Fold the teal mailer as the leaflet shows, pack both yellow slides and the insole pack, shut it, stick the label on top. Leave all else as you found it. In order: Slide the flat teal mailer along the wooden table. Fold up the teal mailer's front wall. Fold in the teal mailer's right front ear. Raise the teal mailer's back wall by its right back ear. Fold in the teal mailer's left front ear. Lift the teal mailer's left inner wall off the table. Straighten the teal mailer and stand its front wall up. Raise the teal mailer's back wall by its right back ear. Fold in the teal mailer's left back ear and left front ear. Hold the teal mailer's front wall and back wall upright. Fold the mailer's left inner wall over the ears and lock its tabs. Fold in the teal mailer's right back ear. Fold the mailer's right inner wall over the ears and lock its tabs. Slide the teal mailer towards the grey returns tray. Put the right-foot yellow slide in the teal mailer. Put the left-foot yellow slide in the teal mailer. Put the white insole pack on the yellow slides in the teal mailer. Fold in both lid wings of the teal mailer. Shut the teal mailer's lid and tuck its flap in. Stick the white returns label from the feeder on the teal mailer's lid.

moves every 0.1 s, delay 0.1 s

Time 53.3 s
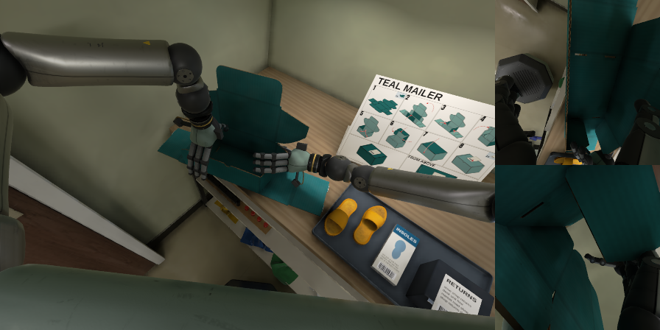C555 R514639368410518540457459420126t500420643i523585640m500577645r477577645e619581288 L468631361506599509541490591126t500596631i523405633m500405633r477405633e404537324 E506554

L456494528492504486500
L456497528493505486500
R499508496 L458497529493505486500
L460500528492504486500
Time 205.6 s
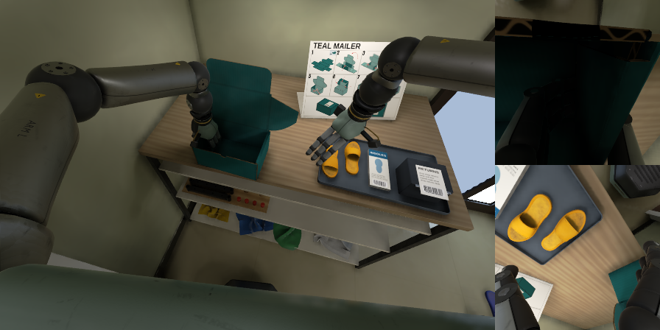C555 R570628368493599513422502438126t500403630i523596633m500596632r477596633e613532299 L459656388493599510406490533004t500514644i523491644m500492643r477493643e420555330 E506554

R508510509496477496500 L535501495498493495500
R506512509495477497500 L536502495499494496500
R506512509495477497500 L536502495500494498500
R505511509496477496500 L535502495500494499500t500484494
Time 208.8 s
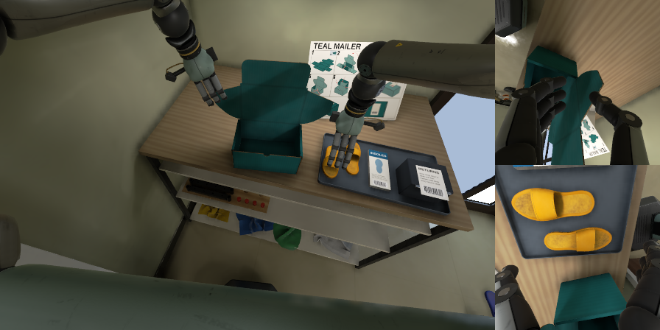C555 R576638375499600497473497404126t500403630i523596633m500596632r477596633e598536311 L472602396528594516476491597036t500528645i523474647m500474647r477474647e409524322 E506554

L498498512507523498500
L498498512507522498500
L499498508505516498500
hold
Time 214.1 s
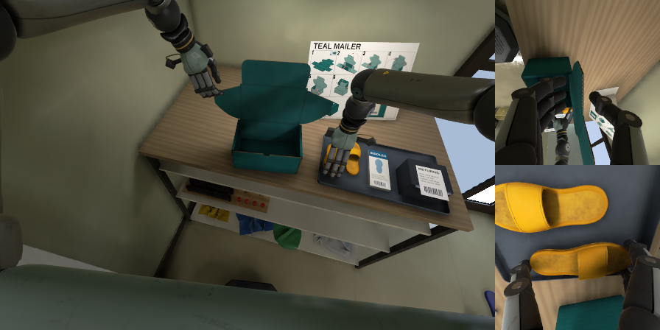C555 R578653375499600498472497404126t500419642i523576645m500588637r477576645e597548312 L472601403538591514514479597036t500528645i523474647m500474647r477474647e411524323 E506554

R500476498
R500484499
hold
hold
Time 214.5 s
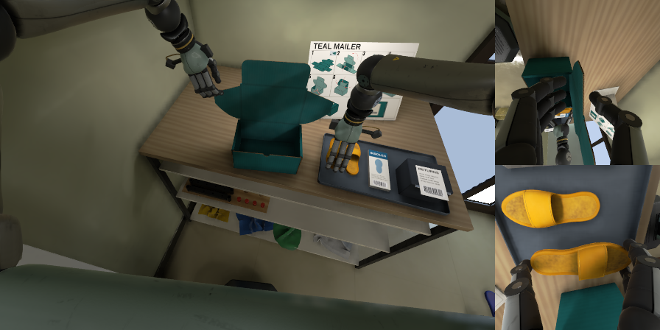C555 R578646375499600497472497404126t500419642i523576645m500588638r477576645e599543311 L472601403538591514514479597036t500528645i523474647m500474647r477474647e411524323 E506554

Rr500497501
Rt500505503i500498501m500494503r500496502
R499489498
R499471497t500506503i500497502m500493504r500496502
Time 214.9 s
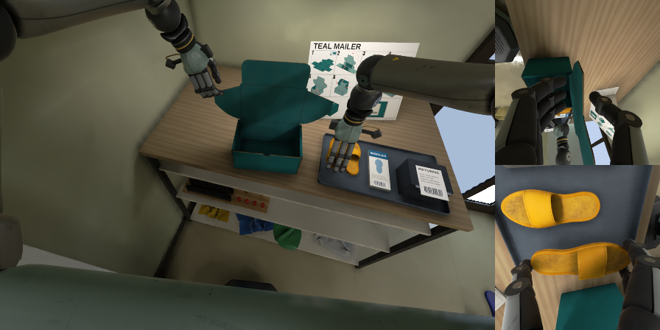C555 R578646375499600497472497404126t500420642i523575645m500587639r477575646e599543311 L472601403538591514514479597036t500528645i523474647m500474647r477474647e411524323 E506554

R497463496501505500500t500507503r500496502
R494469493502513501500r500496502
R491477491502518502500i500498501r500496502
R488481492503521503500
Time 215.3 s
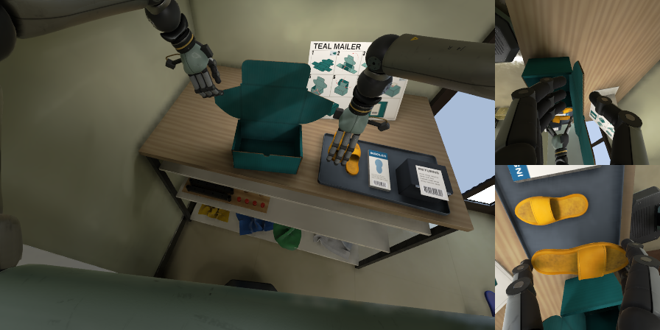C555 R577633373498600500460499408126t500421643i523574647m500586639r477574647e603537308 L472601403538591514514479597036t500528645i523474647m500474647r477474647e412524323 E506554

R485484492503523503500
R482487493503523502500
R478489496502523502500e498498501
R476491498502523502500e492493504
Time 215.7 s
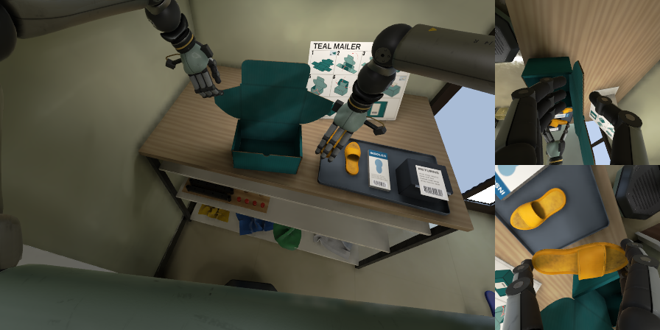C555 R569626371495600506432501427126t500421643i523573647m500585640r477573647e608536304 L472601403538591514514479597036t500528645i523474647m500474647r477474647e411524323 E506554

R474493500502523501500e488494507
R471495503502523501500e484497510
R469497505502522501500r500496501
R466498508502521501500
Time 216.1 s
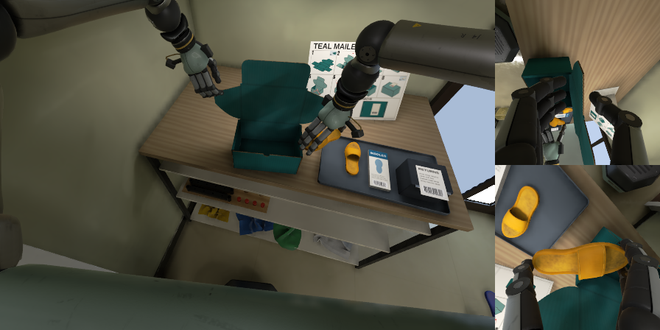C555 R558624372496599510411501454126t500422643i523573647m500585640r477573647e604533306 L472601403538591514514479597036t500528645i523474647m500474647r477474647e412524323 E506554

R462499511502520501500e466498518
R457500515502519501500e459497519
R453500518503518500500e453503520
R451502520503518500500e448509519
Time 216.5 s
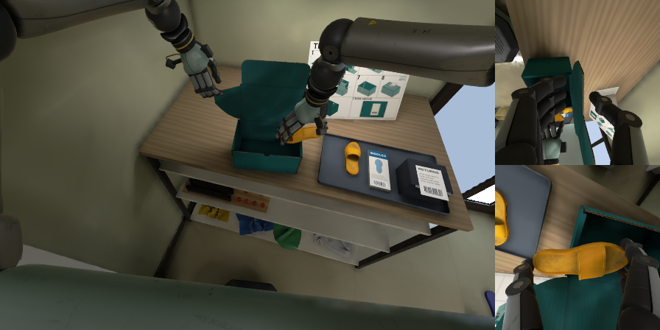C555 R541624378498599514401500483126t500422644i523573647m500585640r477572647e591533313 L472601403538591514514479597036t500528645i523474647m500474647r477474647e412524323 E506554

R451502521503518501500
R452502520503518501500e439508513
R463501515502514500500t500506502i500498500e447503507
R483500506e473501502
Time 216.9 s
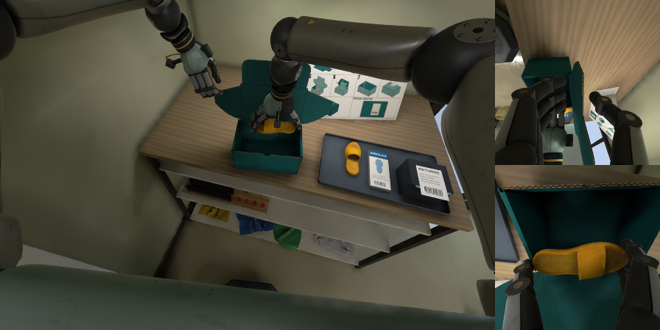C555 R520625387502599517400500510126t500422644i523573647m500585640r477572647e568536319 L472601403538591514514479597036t500528645i523474647m500474647r477474647e412524323 E506554

hold
hold
Ri500498501m500495502r500496501
R500499499
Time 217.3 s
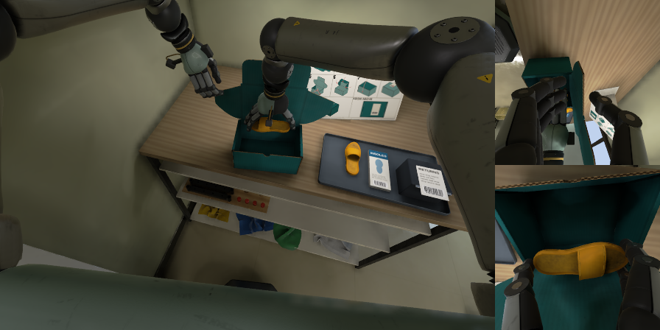C555 R518626388502598517401500512126t500423644i523572647m500585640r477572647e562535320 L472601403538591514514479597036t500528645i523474647m500474647r477474647e412524323 E506554

R499502499
R500516501
R501532504499501500500
R502540505498501500500t500505503i500497502m500497502
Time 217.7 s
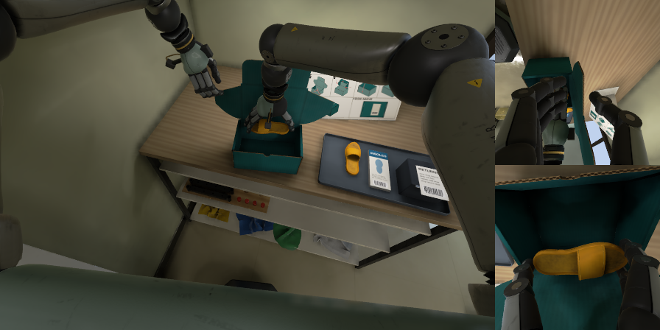C555 R517631389502599517401500512126t500423644i523571647m500583641r477571647e561537320 L472601403538591514514479597036t500528645i523474647m500474647r477474647e412524323 E506554

R502540505498500501500
R502535503t500507503i500496502m500496503r500496502
R501528500500500500500
R501525499
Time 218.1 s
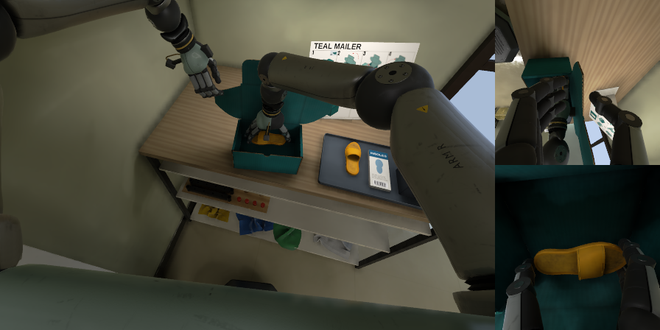C555 R518647391502599514401500513126t500423644i523570648m500584641r477571648e554550321 L472601403538591514514479597036t500528645i523474647m500474647r477474647e412524323 E506554

R501525499
R501520499
R501514499i500498500m500497501r500495501
Rt500509503i500499500m500495502r500498500
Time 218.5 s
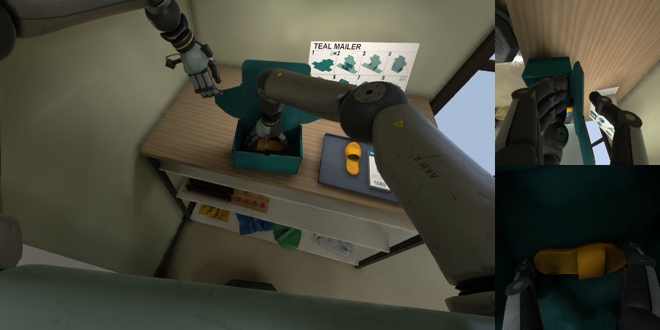C555 R517656392502599514401500513126t500424645i523570648m500583642r477571648e550557320 L472601403538591514514479597036t500528645i523474647m500474647r477474647e412524323 E506554

R501507498
hold
hold
R500503498t500508503i500494502m500492504r500494502
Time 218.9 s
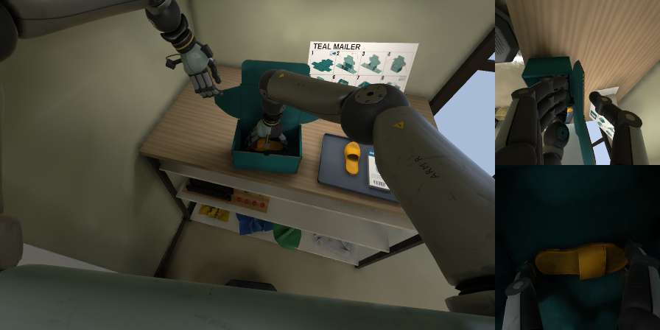C555 R518657392499599514401498512126t500426645i523572647m500584641r477572647e551558321 L472601403538591514514479597036t500528645i523474647m500474647r477474647e412524324 E506554

R500502498m500493503
R500501498t500503501i500498501m500498501r500498501
Rt500499500i500501500m500501500r500501500
Ri500502500m500502499r500502500
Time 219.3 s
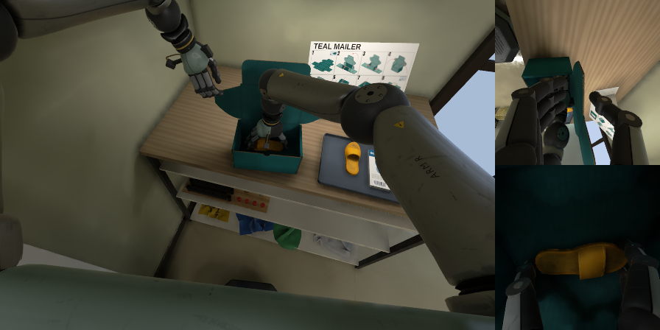C555 R518657392500599514401498512126t500426645i523571647m500584641r477571647e551558321 L472601403538591514514479597036t500528645i523474647m500474647r477474647e412524324 E506554

Rt500499500i500502500r500502500
Rt500499499i500502499m500502498r500502499
Rt500497498i500504498m500503497r500503498
Rt500491495i500510494m500506495r500508495
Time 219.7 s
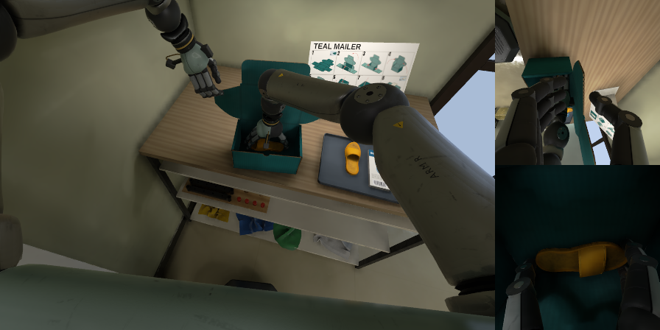C555 R518657392500599514401499513126t500424645i523573647m500586640r477574647e551558321 L472601403538591514514479597036t500528645i523474647m500474647r477474647e412524323 E506554

Rt500488493i500513492m500508494r500512493
Rt500487491i500515490m500511493r500513491
R501499497t500487491i500517487m500512493r500513491
Rt500489492i500512492m500509494r500510493
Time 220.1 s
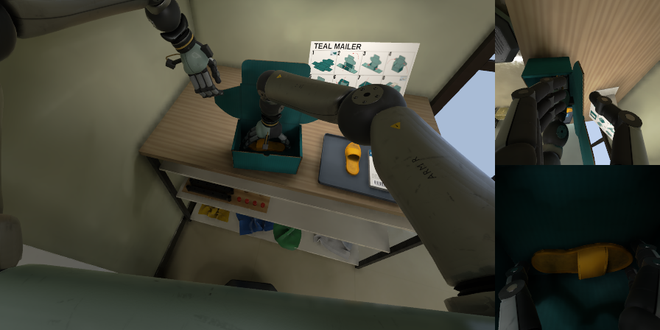C555 R518657392502599514401500513126t500413638i523587639m500596633r477585639e550558320 L472601403538591514514479597036t500528645i523474647m500474647r477474647e412524323 E506554

Ri500506496m500504497
Rt500496497i500502499m500500499
Rm500499500
Rm500499501
Rm500499500
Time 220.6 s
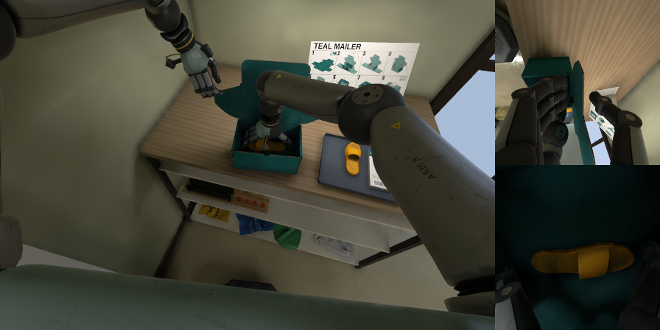C555 R518657392502599514401500513126t500405632i523594633m500600630r477594634e550558320 L472601403538591514514479597036t500528645i523474647m500474647r477474647e412524323 E506554

Rm500499501
R501498498m500497502
Rm500498501
Rm500497502
Rm500497501
R502495497m500498501
R501482496
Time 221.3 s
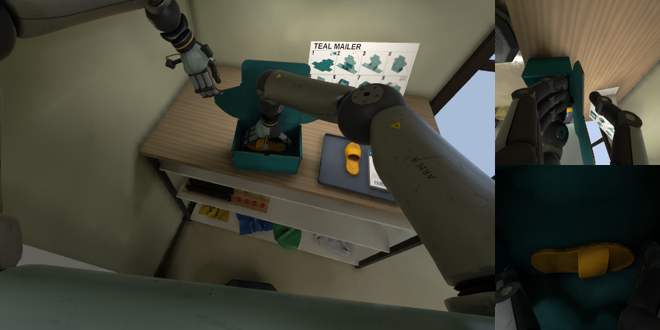C555 R518657392502599514401500513126t500404632i523594633m500596633r477594634e550558320 L472601403538591514514479597036t500528645i523474647m500474647r477474647e412524323 E506554

R501466496
R501455494e510469501
R502451492501500500500
R504452489502501500500
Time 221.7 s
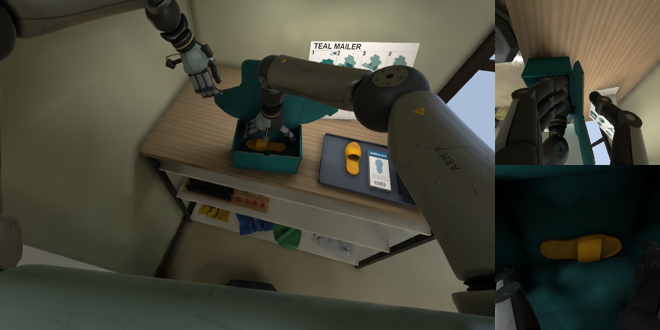C555 R517645391502599515401500513126t500404632i523594633m500594633r477594634e555549321 L472601403538591514514479597036t500528645i523474647m500474647r477474647e412524323 E506554

R509456487502502500500
R523468482500507500500
R536482477498512500500e538483492
R545492474498514501500e541483490
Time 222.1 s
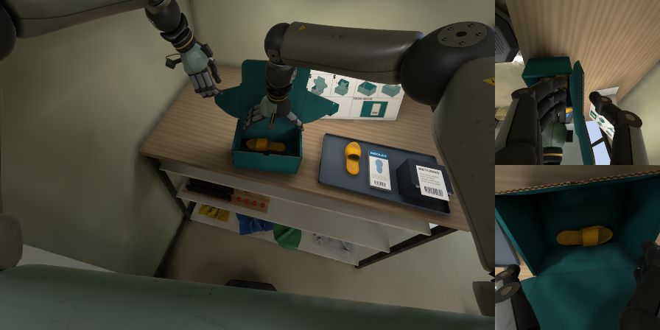C555 R522627386503598517402500517126t500404632i523594633m500594633r477594634e567536320 L472601403538591514514479597036t500528645i523474647m500474647r477474647e412524323 E506554

R548495473497515501500e542489488
R549497473497515501500e540491486
R550498475497515501500e537490484
R547499479497518501500e533496485
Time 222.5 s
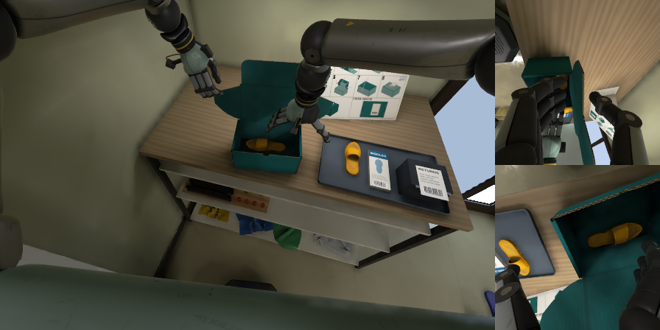C555 R542624375505599514408499539126t500404632i523594633m500594633r477594634e586530314 L472601403538591514514479597036t500528645i523474647m500474647r477474647e412524323 E506554

R543500484498522501500e529503487
R541502488498523501500e524506489
R541503490498523501500e521505489
R541504492499524501500e519504489
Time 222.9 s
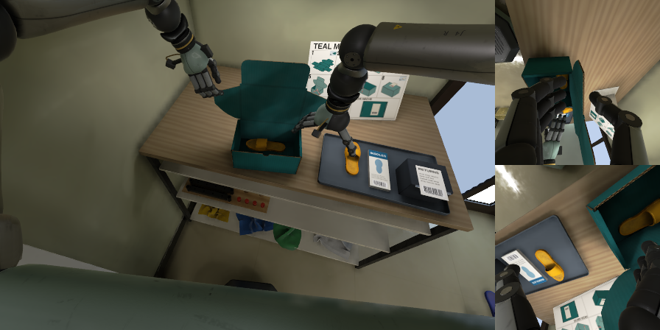C555 R561625368506599509423499564126t500404632i523594633m500594633r477594634e601529307 L472601403538591514514479597036t500528645i523474647m500474647r477474647e412524323 E506554

R539504494499523501500t500499499i500501500m500501500r500502499e515501490
R536506497499523502500t500498498i500502499m500502499r500503499e510503494
R532507502499524503500r500503499e508507496
R526509505500523503500r500501499
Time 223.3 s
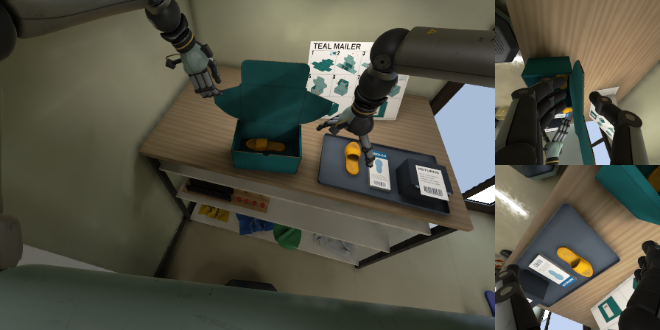C555 R578627366506600505451499587126t500404631i523596633m500595633r477595633e609530302 L472601403538591514514479597036t500528645i523474647m500474647r477474647e411524323 E506554

R522509507500523504500
R519509509501523505500
R518510510501523505500
R517511511501523504500
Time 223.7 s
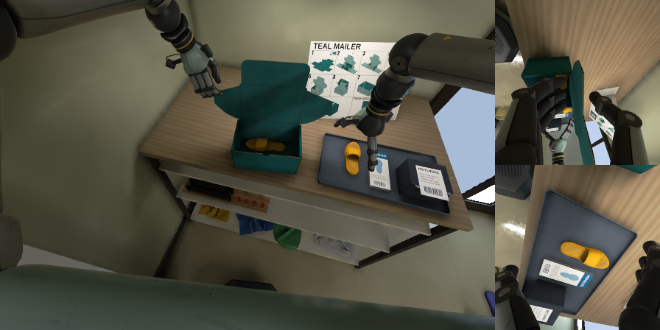C555 R588631370501600503484497599126t500403630i523596633m500596633r477596633e612535301 L472601403538591514514479597036t500528645i523474647m500474647r477474647e411524323 E506554

R517511512501523504500
R516511513502522505500
R515511512502521504500
R510506506501513502500
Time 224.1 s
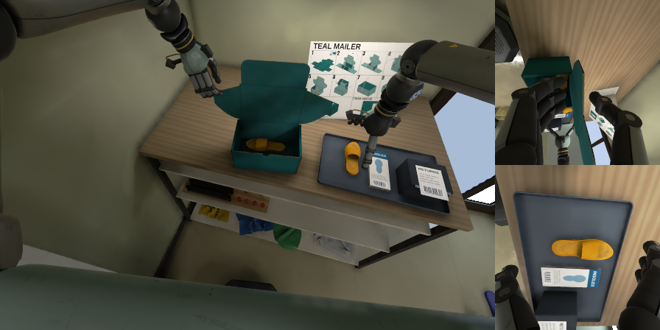C555 R596636375495600505519496598126t500403630i523596633m500596633r477595633e612542302 L472601403538591514514479597036t500528645i523474647m500474647r477474647e411524323 E506554

R503501501500505501500
hold
hold
hold
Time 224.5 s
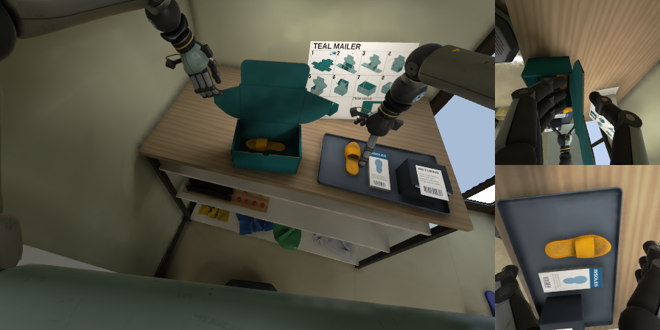C555 R598638377493600506531497595126t500403630i523596633m500596633r477595633e612544302 L472601403538591514514479597036t500528645i523474647m500474647r477474647e411524323 E506554

hold
R499499499
R498498500
hold
hold
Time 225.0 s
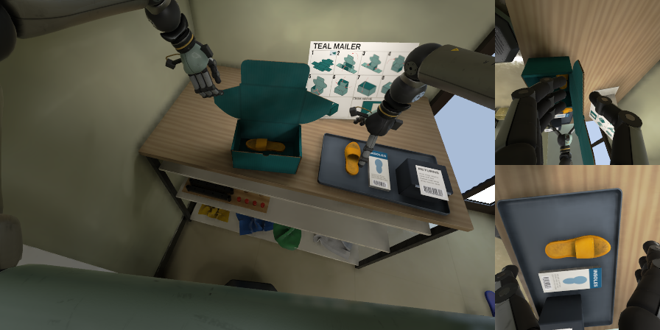C555 R598638378493600506531496595126t500403630i523596633m500596633r477595633e612544302 L472601403538591514514479597036t500528645i523474647m500474647r477474647e411524323 E506554

R500499498
hold
R498508490498500500500
R495524477493500500500e494508505
R494533473491500499500e491513508
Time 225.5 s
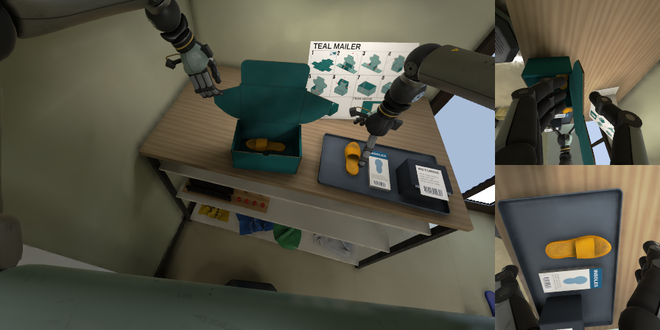C555 R598639376493600505531497595126t500403630i523596633m500596633r477595633e612544302 L472601403538591514514479597036t500528645i523474647m500474647r477474647e411524323 E506554

R495530481494500499500
R497524488
R497516490
R497509488
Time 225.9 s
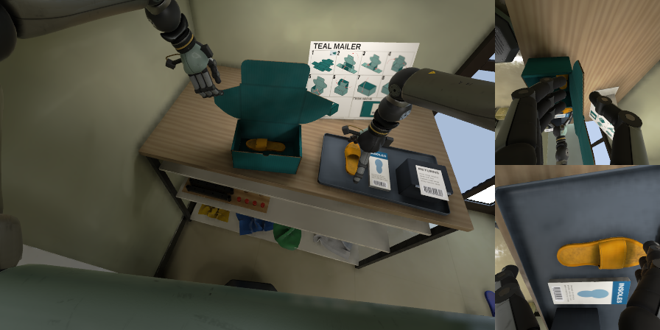C555 R596653368494600496531506595126t500403630i523596633m500596633r477595633e611550303 L472601403538591514514479597036t500528645i523474647m500474647r477474647e411524323 E506554

R496504485
R495500484
R495497485
R497492493
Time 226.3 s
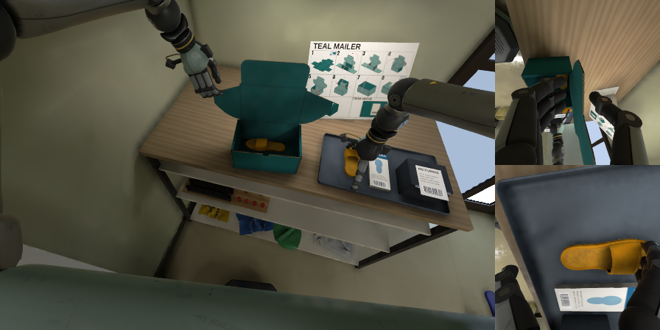C555 R594655363494600496531506595126t500403630i523596633m500597632r477595633e615551300 L472601403538591514514479597036t500528645i523474647m500474647r477474647e411524323 E506554

R501483504
R506476518503499500500
R510474531508499499500
R510479528509500499500
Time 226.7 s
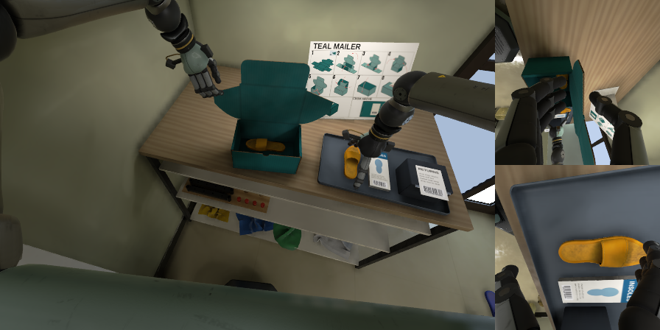C555 R595649365494600498531504595126t500403630i523596633m500597632r477595633e616548299 L472601403538591514514479597036t500528645i523474647m500474647r477474647e411524323 E506554

R505489514
hold
hold
hold
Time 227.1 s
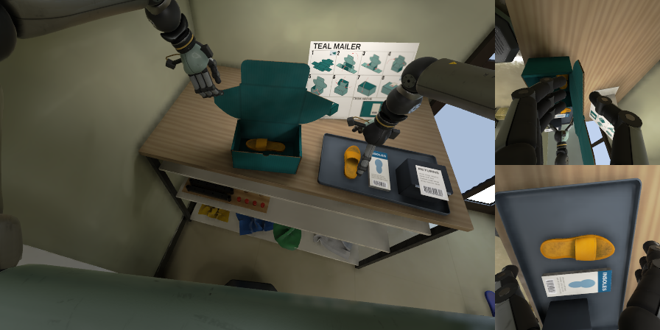C555 R598644373495600506531496595126t500403630i523596633m500597632r477595633e615546300 L472601403538591514514479597036t500528645i523474647m500474647r477474647e411524323 E506554

hold
R499514498500504499500e494505506
R498529498500507498500
R498531499499505496500
R498524500498502495500
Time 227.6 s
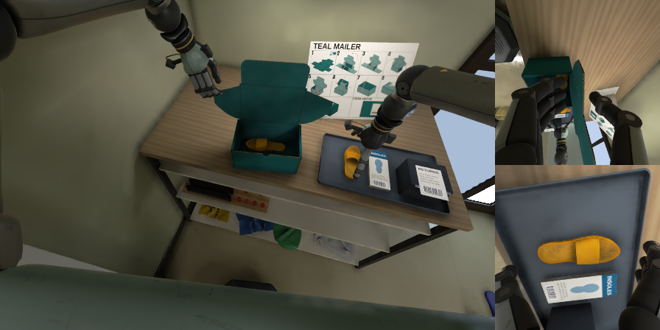C555 R598650373496600506536496593126t500403630i523596633m500597632r477595633e614549301 L472601403538591514514479597036t500528645i523474647m500474647r477474647e411524323 E506554

R499514499499501496500
R499508498500500498500
R500505498
R500504498
